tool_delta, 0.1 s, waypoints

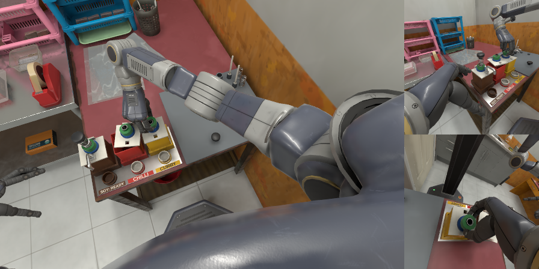R -184 604 342, 9 100 2, 3 2 -100, 35, tips 15 21 124, 24 71 125, 6 70 125, -10 43 56, -22 42 51. L -462 572 95, 55 79 26, 8 26 -96, 96, tips 15 12 123, 21 -106 124, 4 -106 125, -13 -107 122, -28 -104 102. Base. Head -22 64. Camera 763, 0 90 44, 100 0 0

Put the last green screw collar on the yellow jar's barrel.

R499500503500500500485t501511498i498494499m500495498r500499500l501499500 L500500500 B500500500 E502499
